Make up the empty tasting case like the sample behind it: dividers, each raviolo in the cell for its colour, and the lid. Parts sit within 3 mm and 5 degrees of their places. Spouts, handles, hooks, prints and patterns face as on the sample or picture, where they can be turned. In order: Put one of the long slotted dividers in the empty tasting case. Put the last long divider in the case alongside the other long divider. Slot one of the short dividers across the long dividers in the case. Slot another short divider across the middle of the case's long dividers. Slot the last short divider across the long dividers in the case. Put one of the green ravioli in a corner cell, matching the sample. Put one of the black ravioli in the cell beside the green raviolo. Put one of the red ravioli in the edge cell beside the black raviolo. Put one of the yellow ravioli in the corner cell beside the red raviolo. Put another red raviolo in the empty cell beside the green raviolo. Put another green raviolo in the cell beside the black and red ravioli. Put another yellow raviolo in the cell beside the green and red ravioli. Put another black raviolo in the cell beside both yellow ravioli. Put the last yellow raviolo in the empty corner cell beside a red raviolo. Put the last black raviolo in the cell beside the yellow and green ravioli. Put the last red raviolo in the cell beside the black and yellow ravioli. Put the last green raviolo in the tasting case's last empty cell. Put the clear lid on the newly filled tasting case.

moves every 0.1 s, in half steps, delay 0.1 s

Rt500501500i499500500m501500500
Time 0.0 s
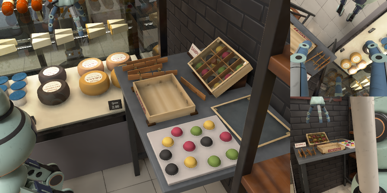C538 R420610508500600500443500582142t500418647i571541647m429541647e357523453

R494512504t500512500i490494500m510494500
R487528513
R476550524t500511499i491495499m509495499
R464572533t500507499i491495499m509495499
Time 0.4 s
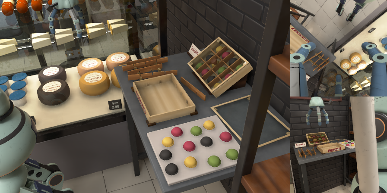C538 R418614510500600500443500582126t500429647i561535647m438535647e358523453

R461582539t500506500i490495500m510495500
R459586539t500505500i490494500m510494500
R457588539t500506500i489494500m511494500
R457588539t500507500i490494500m510494500
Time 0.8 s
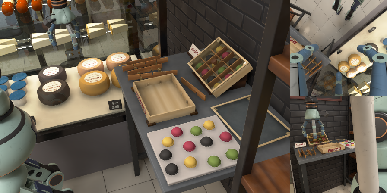C538 R409632518500600500443500582105t500436647i551530647m449530647e363524459

R457588541t500508500i490494500m510494500
R457586541t500508500i490494500m510494500
R461580537t500508500i490494500m510494500
R466570531t500509500i490494500m510494500
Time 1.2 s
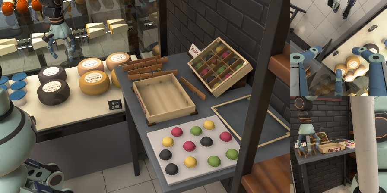C538 R399652527500600499443500582080t500446646i539523647m461523647e369527471

R474554524t500509500i490494500m510494500
R483536517t500512500i490494500m510494500
R491518509t500512500i489494500m511494500
R496506502t500512500i489494500m511494500
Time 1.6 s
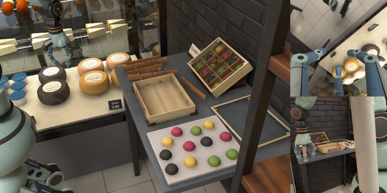C538 R394662532500600500443500582055t500458647i528516647m472516647e373531481

Rt500512500i489494500m511494500
Rt500512500i495497500m505497500
Rt500512500i496497500m504497500
Rt500509500i499499500m501499500 B501499499
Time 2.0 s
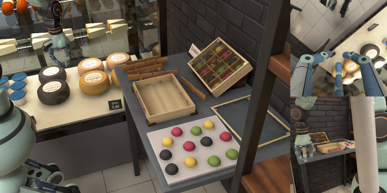C538 R394662532500600500443500582029t500473647i518510647m482510647e373532482

Rt500504498i491494496m509494496 B504496496
Rt500502500i499499500m501499500 B509491492
Rt500506498i492496497m508496497 B514485487
Rt500514495i486492492m514492492 B518480482
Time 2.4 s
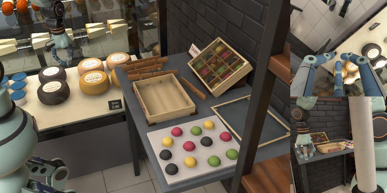C538 R398662531500600500445500583017t500479646i513507645m487507645e376532481

Rt500499500i500501500m500501500 B523476477
Rt500497502i507504503m493504503 B526472474
B529469471
B531466469
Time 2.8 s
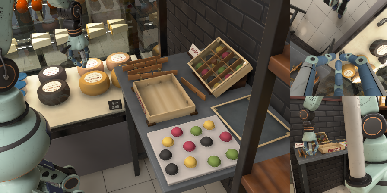C538 R419662524500600500451500587014t500482646i512507645m488507645e392532476

B533464467
B533463466
B533463467
B532464467
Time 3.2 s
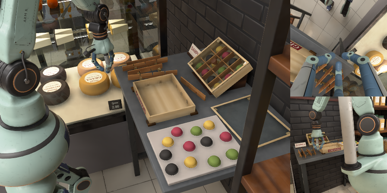C538 R448662511500600500460500592020t500481646i516509647m484509647e414532467

B531467469
B529469471
B526472474
B522475477
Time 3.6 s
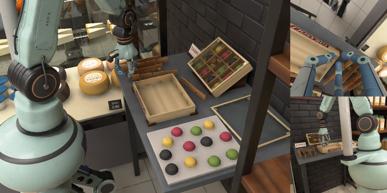C538 R472662498500600500469500595020t500481646i516509647m484509647e436532457

B518480481
B514485486
B509491491
B504496496
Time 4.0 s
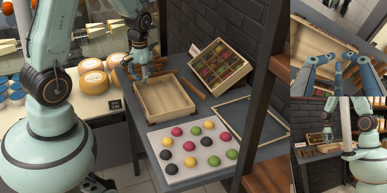C538 R485662488500600500474500597020t500481646i516509647m484509647e448532449

hold
hold
hold
hold
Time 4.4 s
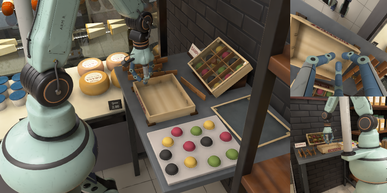C538 R486662488500600500474500597020t500481646i516509647m484509647e449532448

R502502519500502500500
R504506544500506500500t500501500
R508510568500508500500
R509512586500510500500
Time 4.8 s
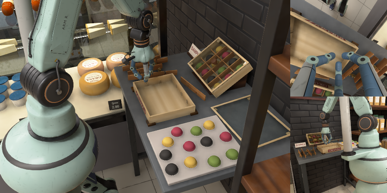C538 R486663494500600500477500597020t500482646i516509647m484509647e450533451

R510514596500512500500
R510514596500510500500
R509514586502510499500
R508512568502510499500
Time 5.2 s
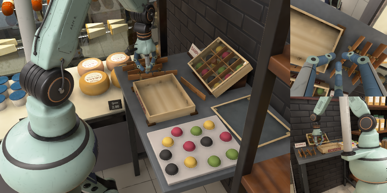C538 R489666515500600499485501599019t500482646i516509647m484509647e455540463

R505512546502508499500
R504512529
R501508513502502499500
hold
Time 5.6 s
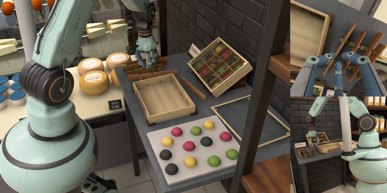C538 R490669524500600500490500599019t500482646i516509647m484509647e457546471

hold
hold
R500512500
R498526501500498500500
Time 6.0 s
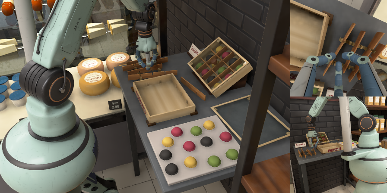C538 R490669524500600500490500600019t500482646i516509647m484509647e457546471

R496536500500496500500
R498538501
R500532500
R500522500
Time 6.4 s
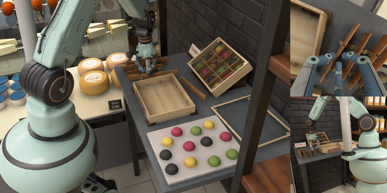C538 R489677524500600500488500599019t500482646i516509647m484509647e459549474

hold
R500502500
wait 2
Rt500505500i496498500m504498500
hold
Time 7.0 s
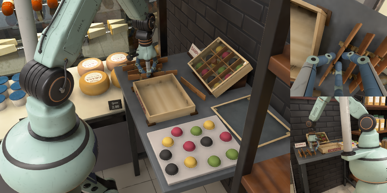C538 R489679524500600500488500599019t500482646i516509647m484509647e460550475

Ri495497500m505497500
Rt500505500i495497500m505497500
Rt500505500i495497500m505497500
Rt500499500i495497500m505497500
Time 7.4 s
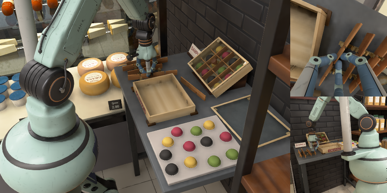C538 R489679524500600500488500599009t500487647i511506647m489506647e460550475

Rt500499500i497498500m505497500
Rt500501499i498499499m504497499
Rt500514494i488493492m512493492
Rt500523488i476486481m523486481
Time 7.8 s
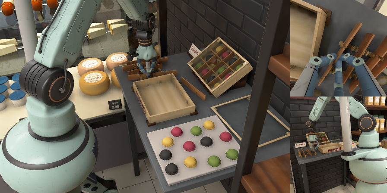C538 R489679524500600500488500599004t500487647i508505647m493504648e460550475

Rt500528482i470482472m530482471
Rt500526483m529482473
R500494500i471483474
R500486500
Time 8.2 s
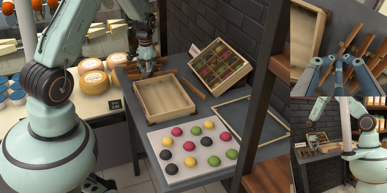C538 R489679524500600500488500599000t500490646i505504645m495504646e460551475

R498472501
R498456501
R502452499
R504460494
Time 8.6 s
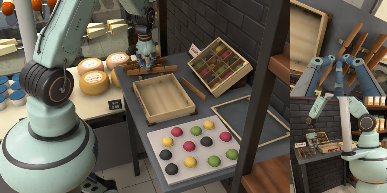C538 R489672524500600500488500599000t500490646i505504645m495504646e458547472

R509472485498506501500
R514482472498518501500
R519488463500530500500
R523494459500540500500
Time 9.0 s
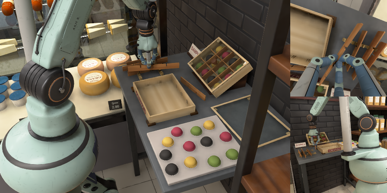C538 R491666520500600500498500600000t500490646i505504645m495504646e457544468

R524498456500544500500
R524500456500546500500
R524500456500546500500
R524500456500546500500
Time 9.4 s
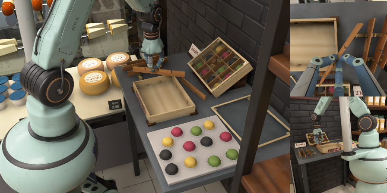C538 R497665511500600500531500595000t500490646i505504645m495504646e458542463

R523502457500546500500
R523500457497546499500
R523500457497546499500
R523500459500546500500
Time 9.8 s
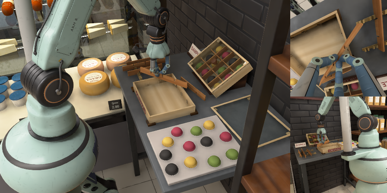C538 R502665501500600500562500578000t500490646i505504645m495504646e460540458

R522500460500546500500
R521500462500546500500
R519500468499546498500
R515502474499544498500
